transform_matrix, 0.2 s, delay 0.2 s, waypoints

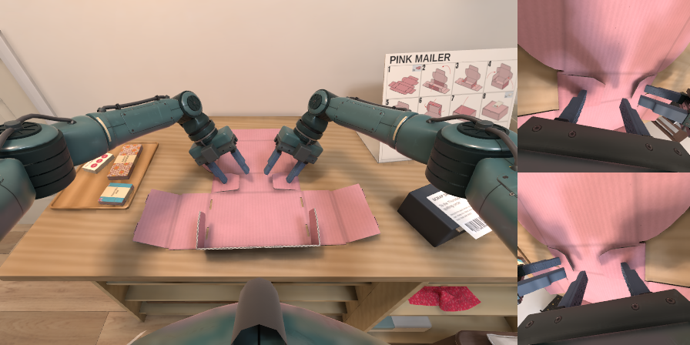R 574 -54 36, -19 47 -86, 2 -88 -48, 60. L 572 66 38, -17 -49 -85, 4 -87 49, 60. Base. Head 0 45. Camera 109 0 500, 71 0 -70, 0 -100 0
right matrix: 0.981 0.024 -0.190 0.574 0.112 -0.878 0.466 -0.054 -0.156 -0.479 -0.864 0.036; gripper: 0.060
left matrix: 0.985 0.035 -0.166 0.572 -0.052 -0.869 -0.493 0.066 -0.162 0.494 -0.854 0.038; gripper: 0.060
base: 0.000 0.000 0.000
head: 0.001 0.781

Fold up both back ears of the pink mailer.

right matrix: 0.981 0.024 -0.190 0.575 0.097 -0.917 0.388 -0.062 -0.165 -0.399 -0.902 0.049; gripper: 0.057
left matrix: 0.985 0.036 -0.166 0.572 -0.037 -0.909 -0.415 0.075 -0.166 0.416 -0.894 0.051; gripper: 0.057
base: -0.001 0.000 0.000
